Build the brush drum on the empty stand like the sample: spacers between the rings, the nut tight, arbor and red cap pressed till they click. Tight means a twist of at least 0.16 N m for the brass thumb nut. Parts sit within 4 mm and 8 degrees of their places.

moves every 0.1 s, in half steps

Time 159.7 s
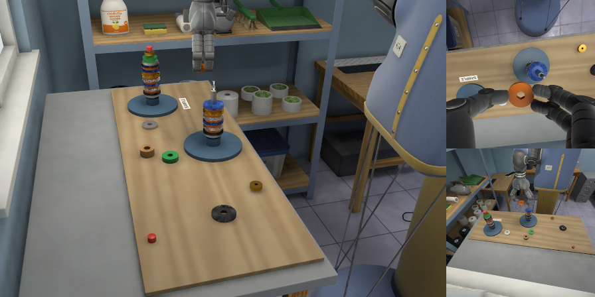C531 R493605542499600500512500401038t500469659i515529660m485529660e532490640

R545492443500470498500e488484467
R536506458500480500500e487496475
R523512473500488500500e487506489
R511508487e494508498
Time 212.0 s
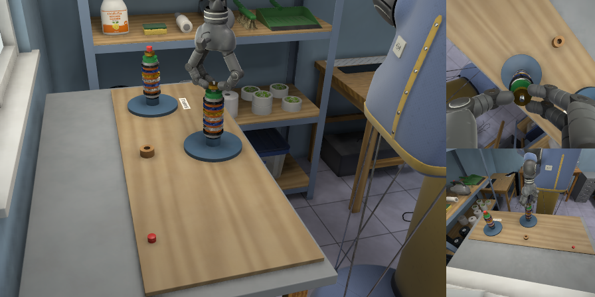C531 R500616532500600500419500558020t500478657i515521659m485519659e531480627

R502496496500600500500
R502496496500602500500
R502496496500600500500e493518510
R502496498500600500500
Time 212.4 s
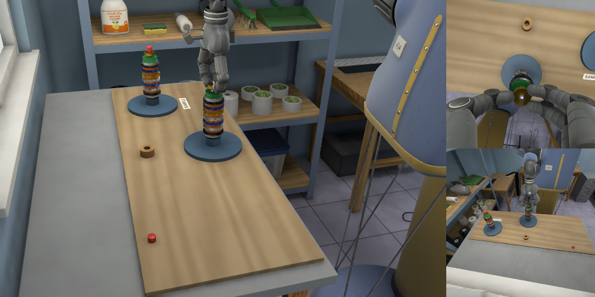C531 R500616531500600500477500597020t500478658i515520660m485519659e530483628

R502496498500602498500e492516508
R500496498500602498500
R500496498500602500500
R500496498500602500500e493518510
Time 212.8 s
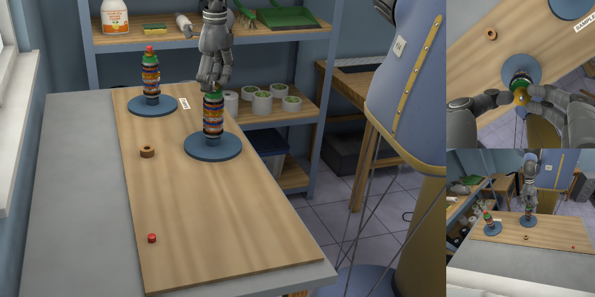C531 R500616531500600500548500588020t500477658i515520660m485519659e528487629

R500496498500602500500
R500496498500602500500e494516508
R500496498500602500500
R502496500500602500500e495518510
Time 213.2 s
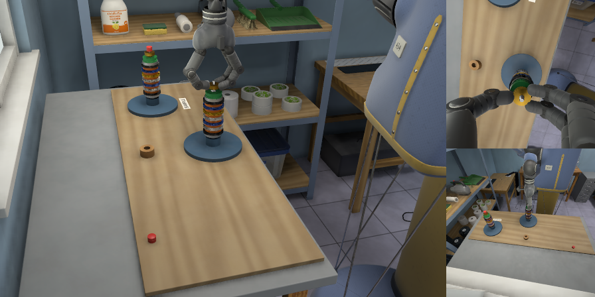C531 R499616531500600500594500533020t500477658i515520660m485519659e526490630

R502496500500602500500
R502496500500602500500e495516510
R502496500500600498500
R502496500500600500500e494516508
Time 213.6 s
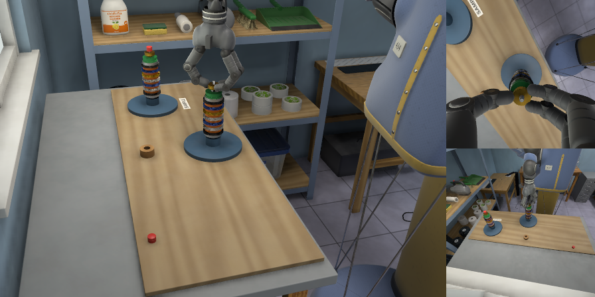C531 R499616532500600500592500462020t500477658i515520660m485519659e525493632

R502496500500602500500
R502496500500602500500e497516510
R502496500498602500500
R502496500498602500500e499514510
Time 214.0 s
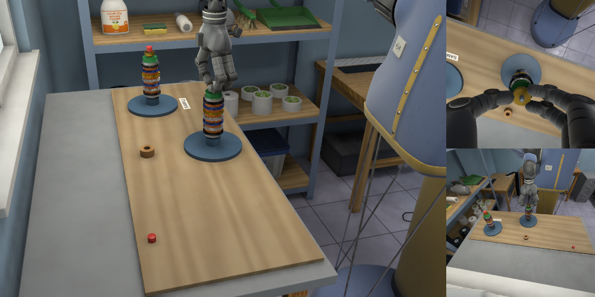C531 R499616532500600500543500410020t500477658i515520660m485519659e524496633

R504496500500602498500
R504496498500602498500
R502496498500602500500e497516510
R504496500500602500500
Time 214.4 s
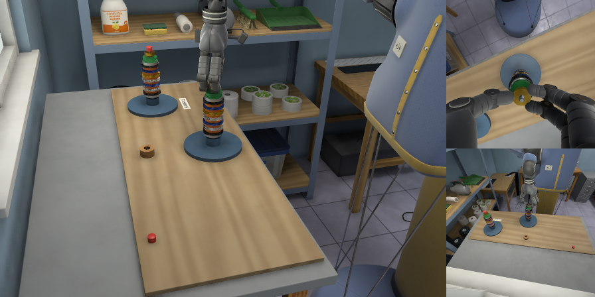C531 R500616532500600500472500404019t500477658i515520660m485519659e523499635

R504496498500602500500e496512508
R504496498498602500500
R504496498500592500500e502498506
R504496498500576498500e510478495
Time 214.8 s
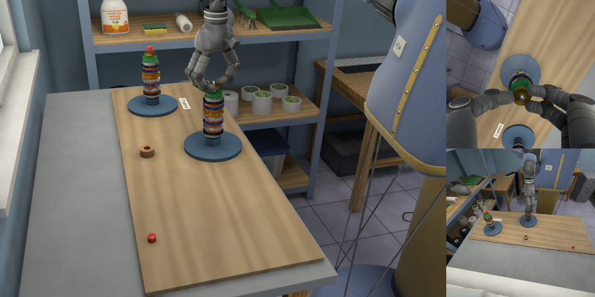C531 R500616532500600500416500446019t500477658i515520660m485519659e523500635

R502496496500552500500e510476493
R502496498500526500500
hold
hold
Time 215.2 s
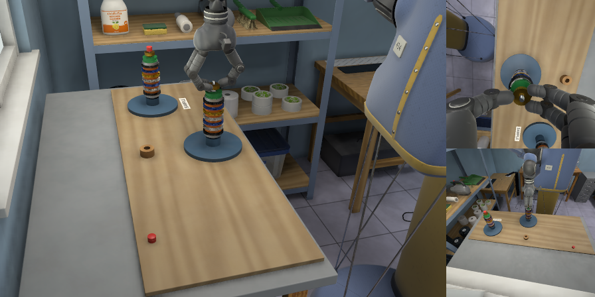C531 R500616532500600500405500468019t500477658i515520660m485519659e524497634

R502496498500496500500t500510496i500491496m500492497
R502496498500494500500t500504499i500496499m500497499
R502496498500490500500t500499500i500501500m500501500
R502496498500482500500t500498500i500502500m500502500
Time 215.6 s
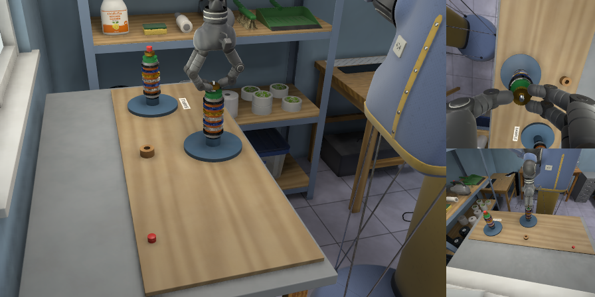C531 R500616532500600500407500464021t500476659i515521660m485520660e524497634

R502498498500462502500t500497499i500503499m500503499
R502498498500440502500t500496499i500504499m500504499e506494502
R502498498500422500500t500495500i500505500m500507500
R500496498500410500500t500497500e506490500
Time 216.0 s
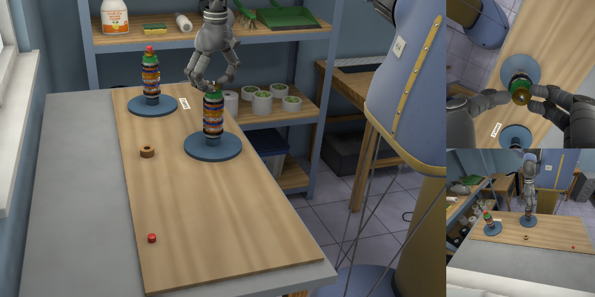C531 R500616532500600500428500431030t500472658i515525660m485524659e525495633

R500496500500404502500t500499501
R500496498500402502500m500501500e506488498
R502498498502402500500
R500498496502402502500e504488494
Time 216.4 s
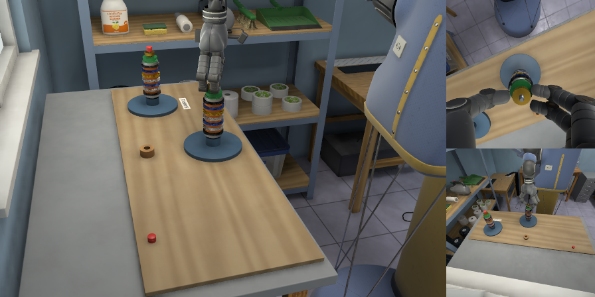C531 R500616532500600500489500401034t500471659i515527660m485528660e526492632

R502498496500402502500
R502496498500400500500e506490496
R502498498502398500500
R502498496500398502500e506486492
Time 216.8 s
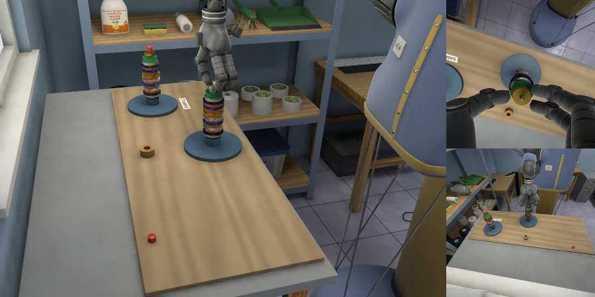C531 R499616532500600500557500418034t500471659i515527660m485528660e527490631

R502498496500398502500
R502496496500398502500
R504498496500398500500e506488494
R504498496500398500500
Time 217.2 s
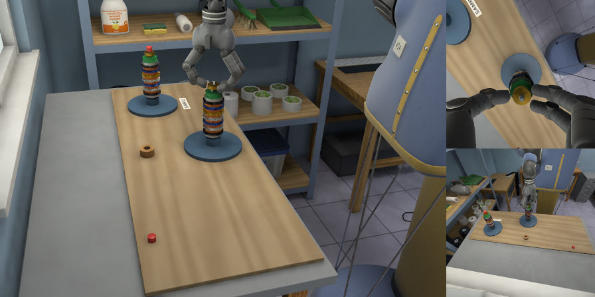C531 R499616532500600499597500477034t500471659i515527660m485528660e528486629

R504496496500398502500
R504496496500398502500e506486494
R504496498502396502500
R504498498502398502500e506486492
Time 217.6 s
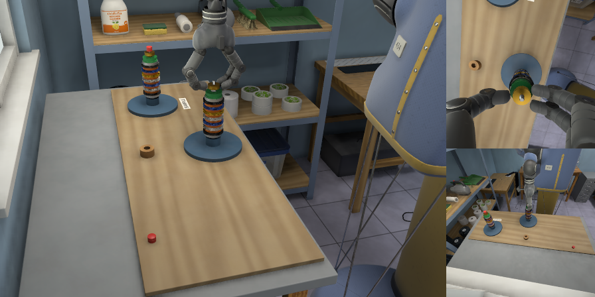C531 R500615531500600500587500549034t500471659i515527660m485528660e530483627

R504500498500398502500
R504498498500398500500e508488496
R504496500500396500500
R504496498500398502500e510484493
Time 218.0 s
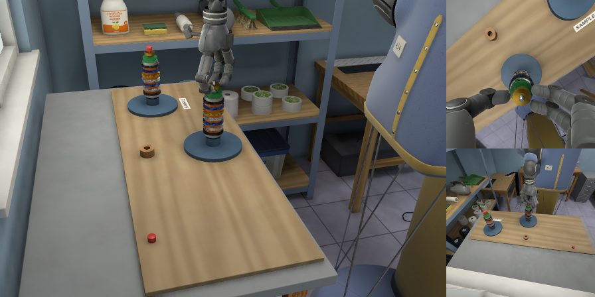C531 R500616531500600500532500595034t500471659i515527660m485528660e531480625

R506498498500398502500
R506496498500398500500e508486494
R504498500500398500500
R502496502500398502500e510486493
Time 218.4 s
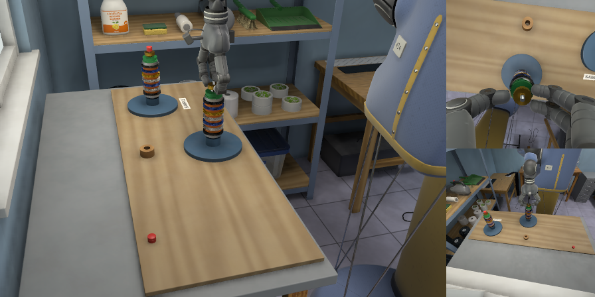C531 R500615531500600500460500592034t500471659i515527660m485528660e533476624

R504498502500398502500
R504496500500398500500e509484489
R502498498500402500500
R502498498500418502500e493516510
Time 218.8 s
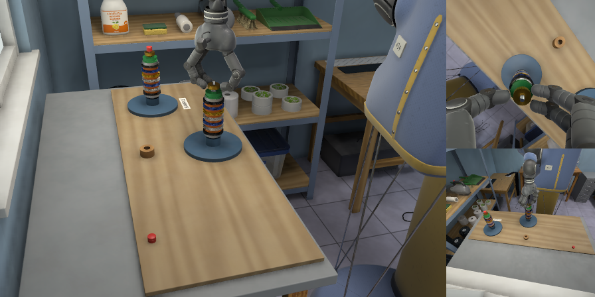C531 R500615532500600499409500542034t500471659i515528660m485528660e535472621

R502498500500440502500e485530521
R502498502500468500500
R502496500500488500500
hold
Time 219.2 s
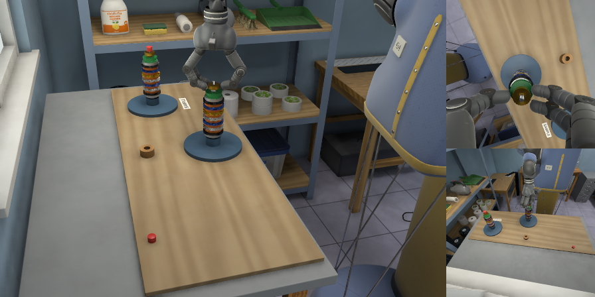C531 R500616532500600499401500515034t500471659i515528660m485528660e534476624

hold
R502498498
Rt500502500i500499500
Rt500506500i500495500m500495500
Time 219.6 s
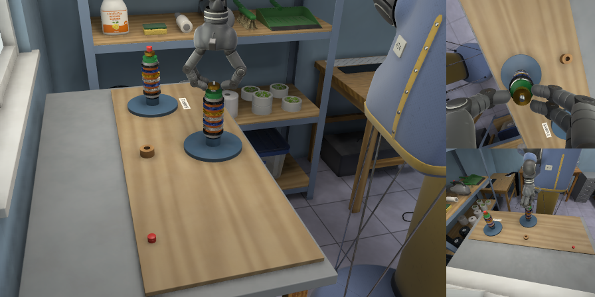C531 R500616532500600499401500515033t500472659i515527660m485527660e534476624

hold
R502498498502502500500i500495500
Rt500499500i500495500m500495500
R502498496500504500500t500497500i500500499
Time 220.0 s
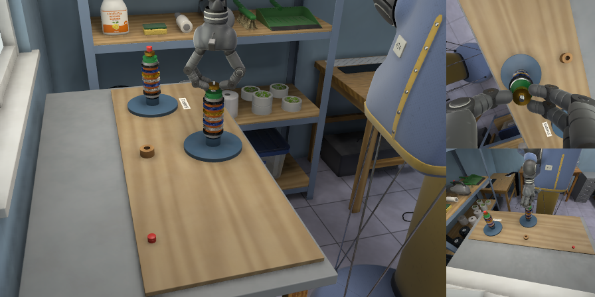C531 R500616532500600500401500516024t500475659i515522660m485522660e534475623

R504498498500506500500i500501500m500495501
R504498498500510500500t500503498i500497498m500498499
R504496498500518500500t500508497i500493498m500496498
R504496496500534500500t500511495i500490496m500493496
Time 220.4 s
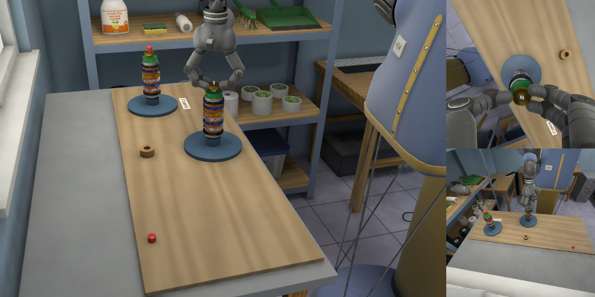C531 R500616532500600500403500526022t500476658i515521660m485520660e533476624

R504498496500552500500t500511495i500490496m500491495
R502498496500570500500t500508496i500492496m500493496e481540525
R502496498500586500500t500509496i500490496m500492496e478550531
R502496498500596500500t500511494i500489495m500491495
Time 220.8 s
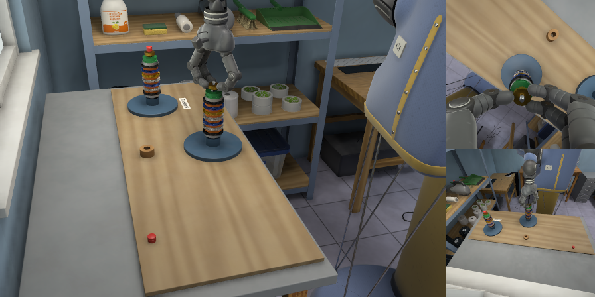C531 R500616532500600499430501572020t500477658i515521659m485519659e530482627

R502496496500600500500m500491496
R502496496500600500500t500513494i500487495m500490496e490518509
R500496496500602500500
R500496496500602500500
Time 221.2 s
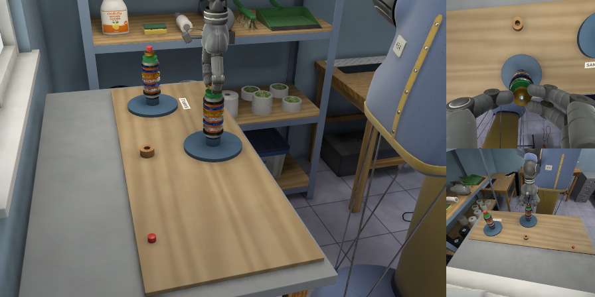C531 R500616531500600500495500600020t500478658i515521660m485519660e528486629

R500496498500602498500e492518508
R500496498500602498500
R500496498500602500500
R500496498500600500500e495518510
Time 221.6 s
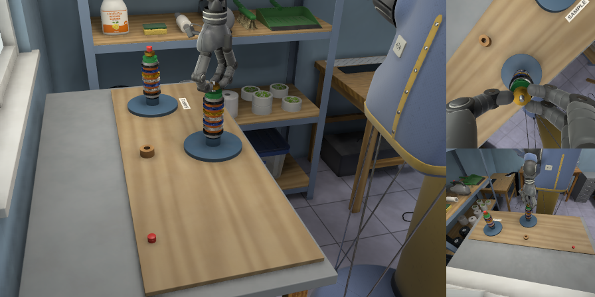C531 R500616531500600500563500577020t500477658i515520660m485519660e526490630

R500496498500602500500
R502496498500602500500e494516508
R502498500500602500500
R500496500500598500500e496514508
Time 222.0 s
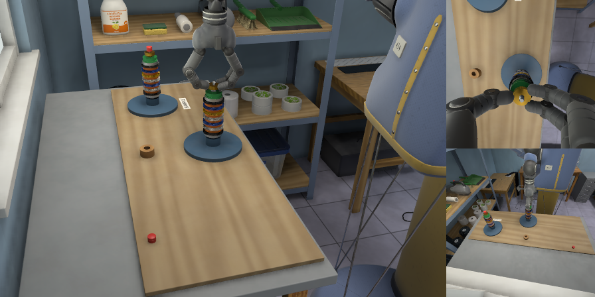C531 R499616532500600500599500516020t500477658i515520660m485519660e525493632

R500496500500594498500e502498502
R502496498500596500500
R502496500500598500500e498508508
R502498500498602500500
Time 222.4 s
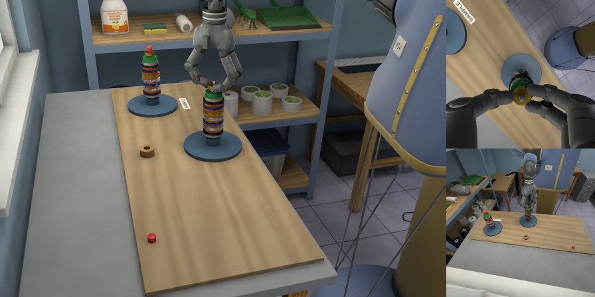C531 R499616532500600500586500449019t500477658i515521660m485519660e525493632

R502496500498602500500e497518510
R502496500500602500500
R502496500500602498500e496514508
R504496500500602498500
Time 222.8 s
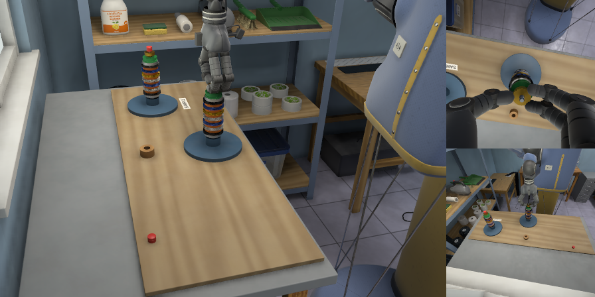C531 R499616532500600500529500404019t500477658i515521660m485519660e524496633

R504496500500602500500e497516510
R504498498500602500500
R504496498500602500500e497514510
R504496498500600500500
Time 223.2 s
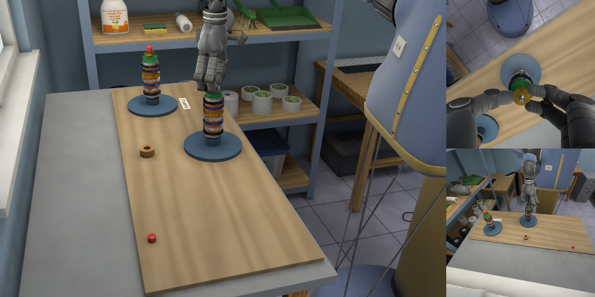C531 R500616532500600500458500409019t500477658i515520660m485519660e523499634

R504496498500600500500e496514508
R504496498498602500500e499514510
R504496498498590500500e504498504
R502496498500572498500
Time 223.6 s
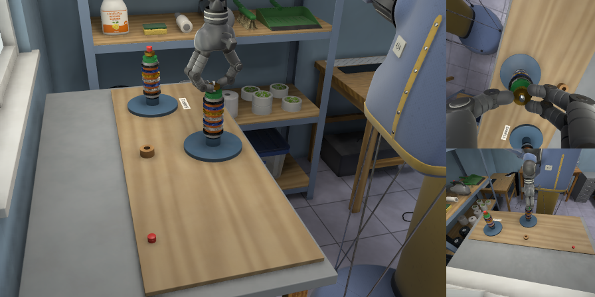C531 R500616532500600500411500455019t500477658i515520660m485519660e523500635

R502496498500542498500e502498500
R502496498500518500500
R502496498
Ri500487493m500491496
Rt500511494i500488494m500492496
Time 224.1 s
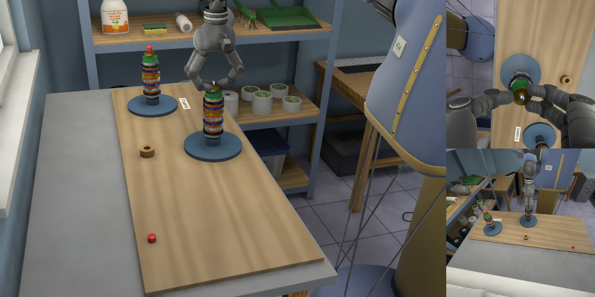C531 R500616532500600500405500467019t500477658i515520660m485519660e523499635

R502496498500498500500t500505498i500494498m500496499
R502496498500496500500t500499500i500500501m500501500
R502496498500490500500t500498500i500502500m500502500
R502498498500484500500t500498500i500503500m500503500
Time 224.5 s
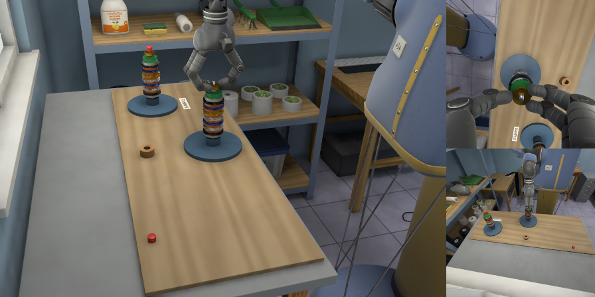C531 R500616532500600500407500463024t500475659i515522661m485520660e523499635

R502498498500468500500t500497499i500504499m500504499
R502498500500448502500t500495500i500506499m500508499
R502498500500426502500e506492502
R502498498502410500500t500498500i500502500m500504500
